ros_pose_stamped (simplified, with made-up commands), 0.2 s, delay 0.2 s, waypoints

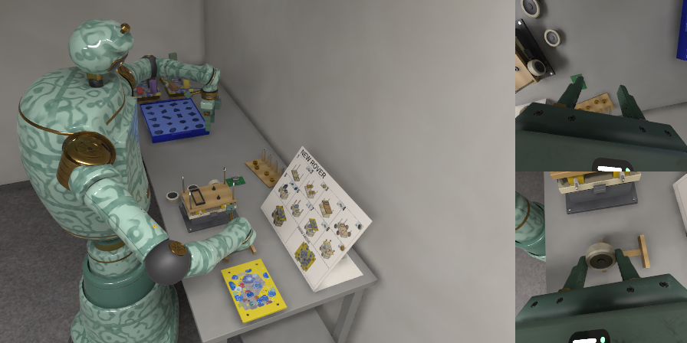R 396 -152 80, -14 60 -79, 95 32 7, 50. L 371 371 226, 1 -1 -100, 26 97 -1, 62. Base. Camera 326 -1008 1008, 15 79 -59, 99 -14 6
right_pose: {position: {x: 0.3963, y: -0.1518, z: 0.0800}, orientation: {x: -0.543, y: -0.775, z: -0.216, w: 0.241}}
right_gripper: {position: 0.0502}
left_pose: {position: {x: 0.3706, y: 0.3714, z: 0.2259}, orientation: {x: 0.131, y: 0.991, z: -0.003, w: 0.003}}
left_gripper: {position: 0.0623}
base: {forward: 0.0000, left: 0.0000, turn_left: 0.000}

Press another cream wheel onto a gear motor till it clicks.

right_pose: {position: {x: 0.4201, y: -0.0472, z: 0.0840}, orientation: {x: -0.503, y: -0.669, z: -0.341, w: 0.429}}
right_gripper: {position: 0.0382}
left_pose: {position: {x: 0.3710, y: 0.3713, z: 0.2260}, orientation: {x: 0.131, y: 0.991, z: -0.003, w: 0.003}}
base: {forward: -0.0001, left: 0.0002, turn_left: 0.000}
